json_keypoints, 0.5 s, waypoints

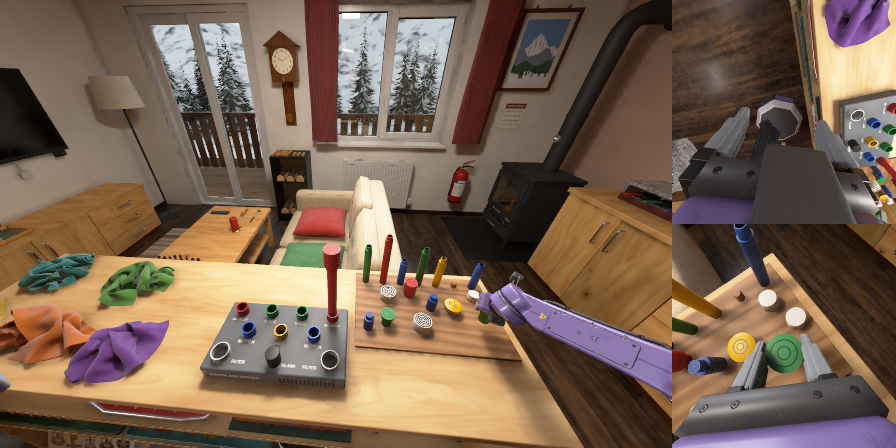R 443 -600 108, 42 -42 -80, -71 -71 0, 46. L 380 464 331, 0 0 -100, 72 -69 0, 94. Base. Camera 136 -23 711, 81 -22 -54, -26 -97 0
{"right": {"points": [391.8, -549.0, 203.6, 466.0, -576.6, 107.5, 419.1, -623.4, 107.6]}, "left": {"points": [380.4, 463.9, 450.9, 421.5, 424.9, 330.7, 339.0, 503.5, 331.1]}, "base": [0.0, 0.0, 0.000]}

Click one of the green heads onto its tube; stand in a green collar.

{"right": {"points": [528.8, -471.1, 339.8, 604.1, -489.3, 244.0, 571.9, -535.6, 244.0]}, "left": {"points": [381.0, 464.1, 450.6, 422.1, 425.0, 330.4, 339.5, 503.7, 330.8]}}
